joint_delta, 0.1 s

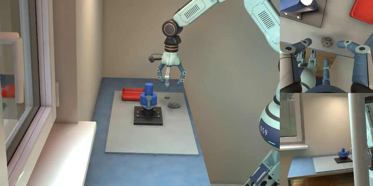R joints 40 25 101 8 47 79, 367 -317 124, 0 0 -100, -56 -83 0, 73, tips 0 -52 147, 35 20 142, -36 21 144. Torso joints 241. Base. Camera 1174 1484 781, -33 -88 -34, -94 34 3

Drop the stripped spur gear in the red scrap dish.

R511506539505457328484t500509497i494497492m507496491 B500500500
